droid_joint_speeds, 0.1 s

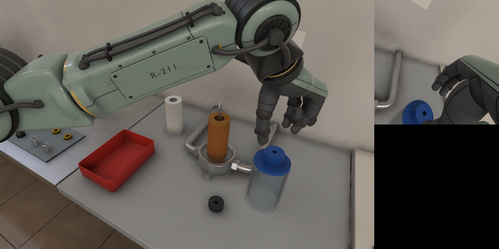R joints 68 16 92 15 -74 -24, 365 -523 219, 1 -1 -100, 72 -69 1, 61, tips 19 16 149, 30 96 150, 8 96 150, -13 48 75. Torso joints 839. Camera -37 -446 504, 78 22 -59, 26 -97 -2

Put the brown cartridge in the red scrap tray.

[-0.36, -0.14, 0.52, -0.26, -0.30, 0.46, 0.34, 0.000, -0.014, 0.000, -0.001, 0.011, 0.000, 0.000, 0.013, 0.000, 0.000, 0.000, 0.000, -0.001]
